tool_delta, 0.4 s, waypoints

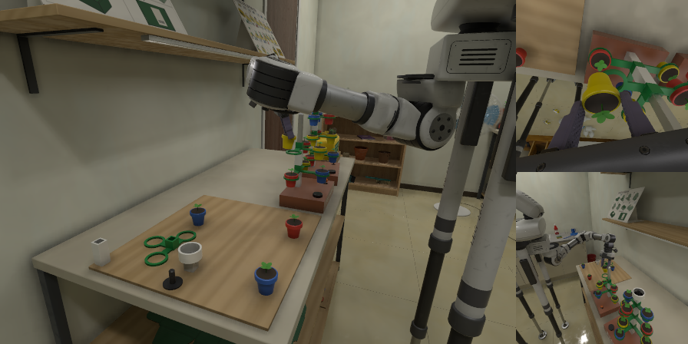R 106 167 968, 32 95 2, -7 0 100, 48. Base. Camera 434, 0 30 95, 100 -1 0

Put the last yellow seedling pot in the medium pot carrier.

R481518514499487499497 B501501500
